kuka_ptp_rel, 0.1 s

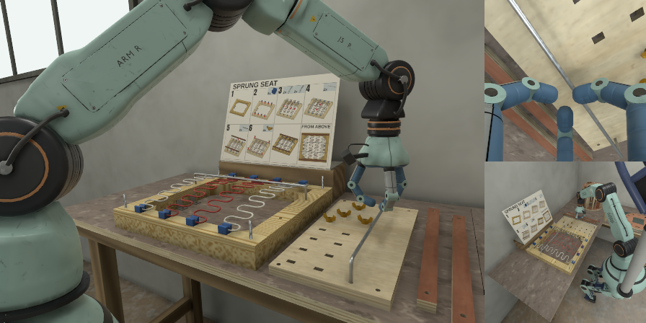R joints 38 34 78 8 59 -69, 447 -352 65, 0 0 -100, 89 46 0, 18, tips 0 -17 133, 15 9 132, -15 8 133. Torso joints 152. Base. Camera -200 -458 283, 81 56 -18, 56 -83 -4

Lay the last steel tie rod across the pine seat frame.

PTP_REL {A1 0.15, A2 0.47, A3 -0.44, A4 0.43, A5 0.24, A6 -0.75}
GRIP(18.3)
